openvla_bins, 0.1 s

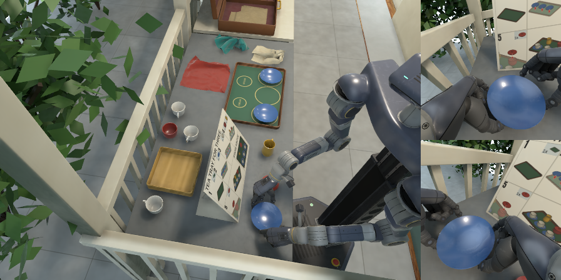R 235 290 1310, 8 86 50, -98 15 -10, 50, tips 15 2 125, 15 91 125, 6 44 75, -10 40 66, -22 39 60. L 256 384 1247, -8 17 98, 98 -17 10, 49, tips 15 -3 124, 15 -90 125, 6 -44 74, -10 -40 65, -22 -39 59. Base. Camera 1270, 0 -57 -82

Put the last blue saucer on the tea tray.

128 127 127 128 128 128 130 128 128 128 128 127 129 128 128 128 128 128 128 128 128 128 128 127 127 128 128 128 137 128 128 128 128 128 128 128 128 128 128 128 128 128 128 128 128 128 128
